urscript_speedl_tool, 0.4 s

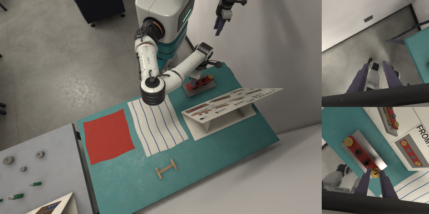R 172 791 451, 0 100 0, -40 0 -92, 29. L 351 779 831, -1 100 0, 7 0 -100, 46. Base. Camera 1758, -2 94 35, 100 2 0

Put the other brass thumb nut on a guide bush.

speedl(in_tool([-0.029, -0.002, 0.041, 0.00, 0.00, 0.00]), a=5) # right
rq_move(255) # right
speedl(in_tool([0.000, 0.000, 0.000, 0.00, 0.00, 0.00]), a=5) # left
rq_move(163) # left
set_base([0.000, 0.000, 0.000])
